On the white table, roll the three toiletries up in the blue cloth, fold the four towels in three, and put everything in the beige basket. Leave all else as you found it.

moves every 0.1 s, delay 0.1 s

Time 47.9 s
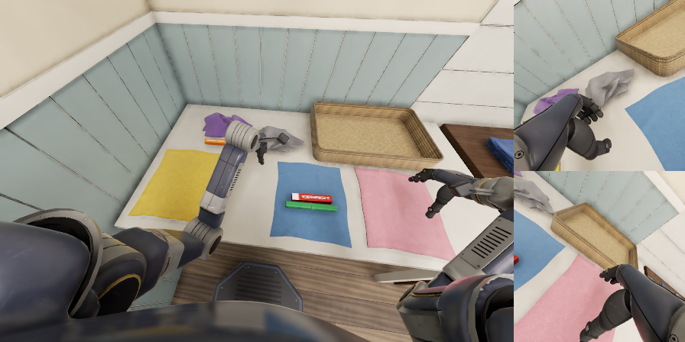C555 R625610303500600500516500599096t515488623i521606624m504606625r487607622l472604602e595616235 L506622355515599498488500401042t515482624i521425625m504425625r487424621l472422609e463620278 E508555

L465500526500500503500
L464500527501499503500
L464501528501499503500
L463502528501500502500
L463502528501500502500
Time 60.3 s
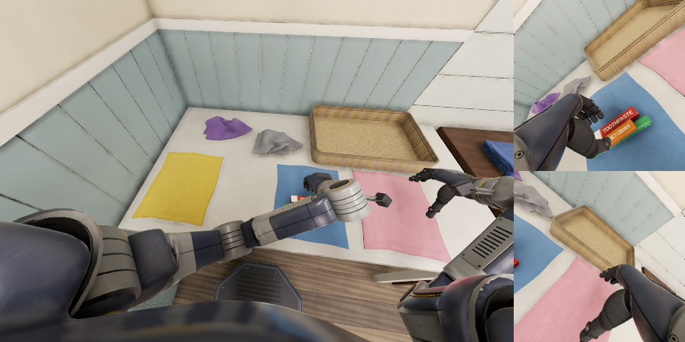C555 R625609303500600500516500599096t515488623i521606624m504606625r487607622l472604602e596616235 L553625311500600500489500401037t515479624i521428625m504428625r487427622l473426610e484615274 E508555

R499487499e498486499 L499487499e499486499
hold
hold
hold
hold
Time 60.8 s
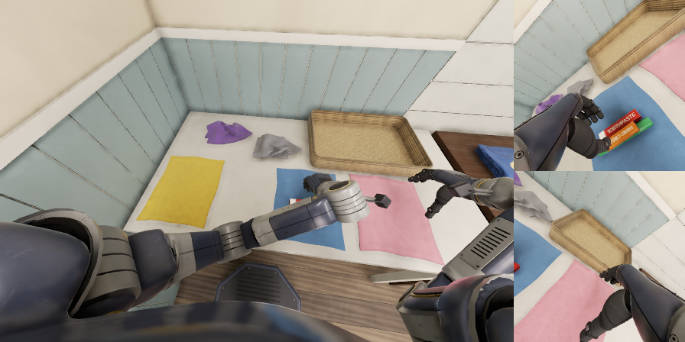C555 R625610303500600500516500599096t515488623i521606624m504606625r487607622l472604602e595616235 L553626311500600500489500401037t515479624i521428625m504428625r487427622l473426610e484615273 E508555

hold
R488502502t500506501i500494501m500493500r500493500l500495503 L490501502500501499500t500494500i500505500m500504500r500505500l500504500
R477506504501499500500t500512501i500488501m500488500r500488500l500491505 L481503505
R467510506t500512501i500486501m500488500r500488500l501491504 L472504507501501499500t500498500i500501500m500500501
R460512508501499501500t500512500i500489500m500488500r500488500l501490504 L467505508502502499500t500494499i500503499m500501500
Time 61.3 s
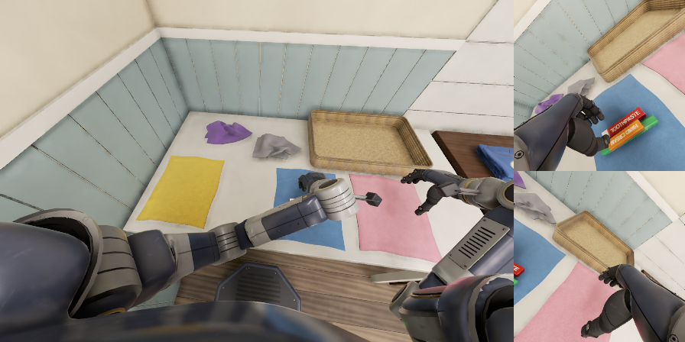C555 R618612305500600501515499599084t515497624i521596626m504597625r488597622l472598606e592618235 L548626313501600500488501401028t515474625i521432626m504431625r487431622l473429610e480617273 E508555

R458512509502498501500t500512500i500489500m500488500r500488500l500492503 L465506509501502499500t500499500i500501500m500502500
R459513508t500512500i500489500m500488500r500488500l500487502 L466505509501502499500
R459514508501499500500t500512500i500489500m500488500r500488500l500486501 L467505509501502499500
R459513508502499501500t500511500i500488500m500488500r500488500 L466506509501502499500t500501500
R459513508502498501500t500510500i500488500m500488500r500488500l500491499 L465506509
